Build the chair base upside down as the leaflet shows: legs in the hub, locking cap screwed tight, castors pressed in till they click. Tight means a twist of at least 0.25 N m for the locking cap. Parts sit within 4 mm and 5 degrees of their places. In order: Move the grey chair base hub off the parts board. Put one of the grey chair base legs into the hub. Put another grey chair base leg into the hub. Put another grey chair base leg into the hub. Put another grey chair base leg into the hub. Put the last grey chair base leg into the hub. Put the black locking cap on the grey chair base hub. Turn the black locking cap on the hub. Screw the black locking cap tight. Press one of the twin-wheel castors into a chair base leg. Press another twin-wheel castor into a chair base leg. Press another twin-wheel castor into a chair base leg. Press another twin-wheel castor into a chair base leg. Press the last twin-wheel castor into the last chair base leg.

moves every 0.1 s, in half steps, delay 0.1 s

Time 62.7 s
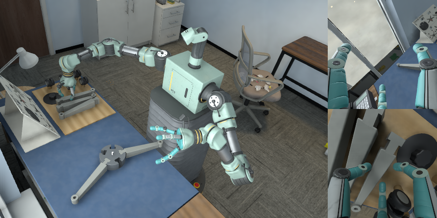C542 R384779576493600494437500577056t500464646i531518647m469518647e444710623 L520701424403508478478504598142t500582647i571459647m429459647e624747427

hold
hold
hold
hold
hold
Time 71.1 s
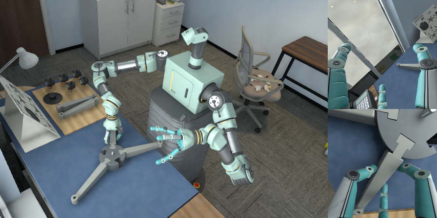C542 R464783498503600492401502490053t500477649i532525647m468524647e438721568 L520701424403508478478504598142t500582647i571459647m429459647e624747427

R499480506t500486498i507501500m493501500
R499466504t500485498i505498500m496499500
R500448498t500490498i502496500m499497500
R501438494t500498499i498496500m503496500
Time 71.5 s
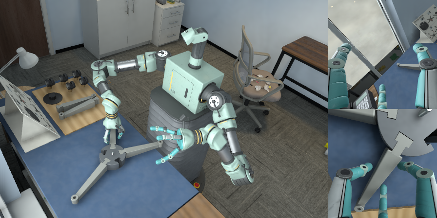C542 R464780498503600492401502490069t500463647i538525647m462524647e438719569 L520701424403508478478504598142t500582647i571459647m429459647e624747427

R502438490i495496500m505495500e497464485
R502448490i494496500m506496500
R502464492m504497500
hold
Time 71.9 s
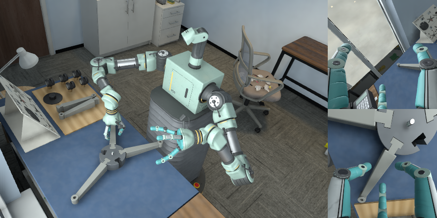C542 R464772497503600492401502490060t500463647i534520647m467520647e437713567 L520701424403508478478504598142t500582647i571459647m429459647e624747427

R502490500
Ri499499500
hold
hold
R483496519497506503500t500501500m501499500
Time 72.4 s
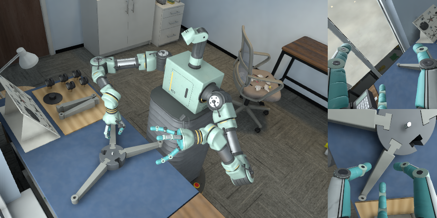C542 R464770496503600492401502490058t500463647i532518647m468519647e437712566 L520701424403508478478504598142t500582647i571459647m429459647e624747427

R463494536496514509500
R434492562492526515500
R410492583490536518500
R392490602489544520500
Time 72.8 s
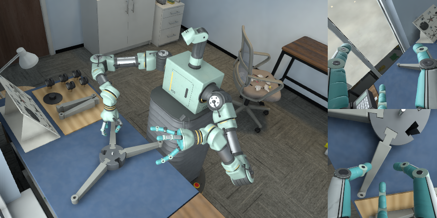C542 R458770501497599490400497498056t500464647i532518647m469518647e436711572 L520701424403508478478504598142t500582647i571459647m429459647e624747427

R381490611487548521500e503498636
R376488614489548520500e510504638
R374490616490550518500e518502634
R372488615493550511500
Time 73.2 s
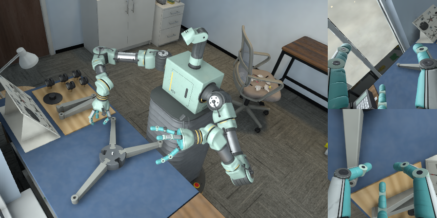C542 R439768518484598485404487523056t500464647i532518647m469518647e436710593 L520701424403508478478504598142t500582647i571459647m429459647e624748427

R369488617495550505500
R367488616497550497500
R367488616498550489500
R368488615498550483500
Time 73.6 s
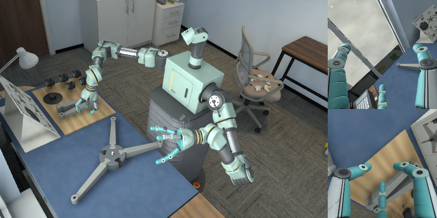C542 R418767535478597488414487548056t500464647i532518647m469518647e439709611 L520701424403508478478504598142t500582647i571459647m429459647e624747427

R370486615499548477500
R375488610499546477500
R385494602501542478500
R414512576500532484500
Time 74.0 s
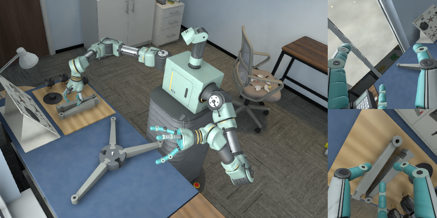C542 R398766553487599492428496569056t500464647i532518647m469518647e442707618 L520701424403508478478504598142t500582647i571459647m429459647e624747427

R445530549500522490500
R474530525
hold
hold
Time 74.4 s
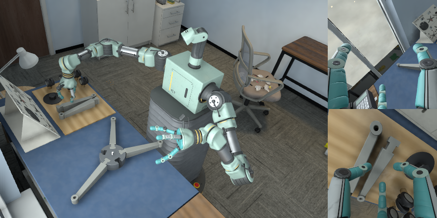C542 R389770561493600493436501577056t500464647i532518647m469518647e441708617 L520701424403508478478504598142t500582647i571459647m429459647e624747427

R501500502
hold
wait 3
R505496497
hold
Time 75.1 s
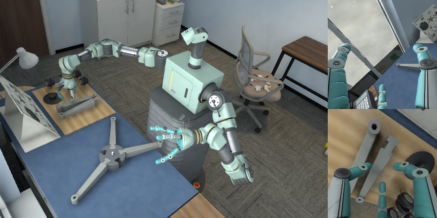C542 R389770561492600494437500577056t500464647i532518647m469518647e441708617 L520701424403508478478504598142t500582647i571459647m429459647e624747427

hold
hold
hold
R502512500
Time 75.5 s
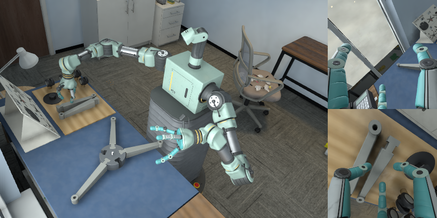C542 R389770561492600494437500577056t500464647i532518647m469518647e441708617 L520701424403508478478504598142t500582647i571459647m429459647e624747427

R503528503
R503542503
R503546503
R502542500
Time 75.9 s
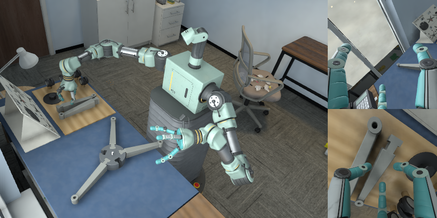C542 R389775561493600494437500577056t500464647i532518647m469518647e441710617 L520701424403508478478504598142t500582647i571459647m429459647e624747427

R504536501500498500500
R502524500
hold
hold
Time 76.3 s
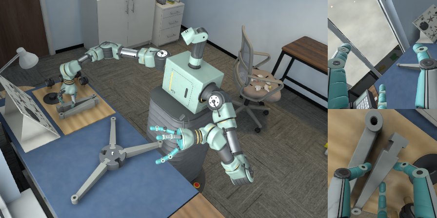C542 R389781561493600494436500577056t500464647i532518647m469518647e441712616 L520701424403508478478504598142t500582647i571459647m429459647e624747427

hold
hold
Rt500510500
Rt500509503
Rt500516498
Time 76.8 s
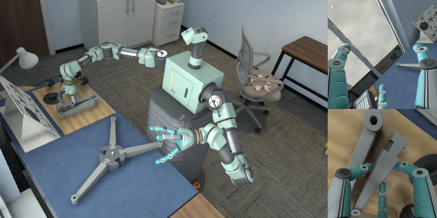C542 R389781561493600494436500577053t500469647i532518647m469518647e441713616 L520701424403508478478504598142t500582647i571459647m429459647e624747427

Rt500517497
Rt500520495
Rt500518495m500499500
Rt500519494
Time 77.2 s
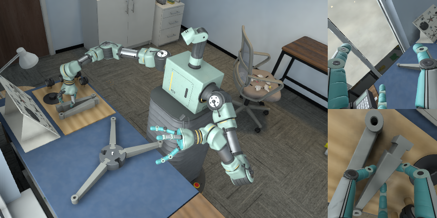C542 R389781561493600494436500577050t500478648i532523647m469522647e441713616 L520701424403508478478504598142t500582647i571459647m429459647e624747427

Rt500518493i499493500m500495500
hold
Ri499491499m501492499
hold
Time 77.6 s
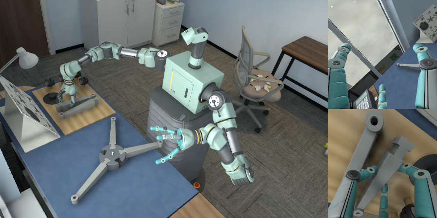C542 R389781561493600494436500577050t500481648i532525647m469524647e441713616 L520701424403508478478504598142t500582647i571459647m429459647e624747427

hold
R501476502
R502450500
R506416491500494500500
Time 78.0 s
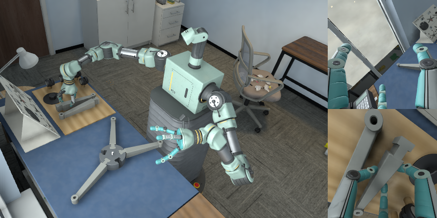C542 R389780561493600494436500577050t500481648i532525647m469524647e441713616 L520701424403508478478504598142t500582647i571459647m429459647e624747427

R514396477500484500500
R530412450500464498500
R545442424502444499500
R556470404504430499500
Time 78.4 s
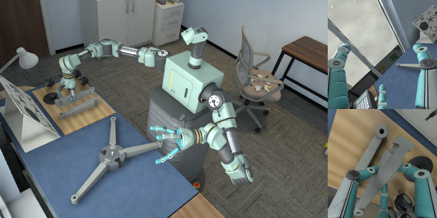C542 R391767557494600493428500570050t500481648i532525647m469524647e441708616 L520701424403508478478504598142t500582647i571459647m429459647e624747427

R559484397504424499500
R560486393504422499500
R562488394502420499500
R563488392502420499500
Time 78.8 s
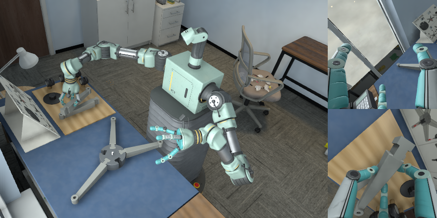C542 R400764541497600493407499536050t500481648i532525647m469524647e438708607 L519701424403508478478504598142t500582647i571459647m429459647e624747427

R563490392502420499500
R563490392502420499500
R562490394502422499500
R562490394502422499500
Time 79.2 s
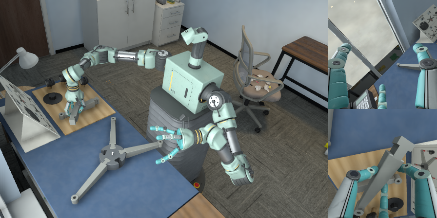C542 R410763524500600494400500494050t500481648i532525647m469524647e436709595 L520701424403508478478504598142t500582647i571459647m429459647e624747427

R562490394500422498500
R562490394499420498500
R562490394497420497500
R562492394497420497500
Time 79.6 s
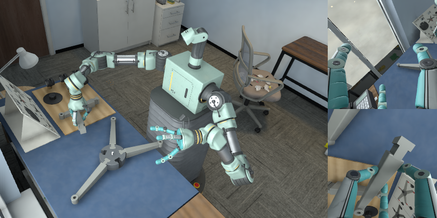C542 R419762507503600495412501453050t500481648i532525647m469524647e435710580 L520701424403508478478504598142t500582647i571459647m429459647e624747427

R562492394497420497500
R560490393497422497500
R560490393496422499500
R562490394496422499500
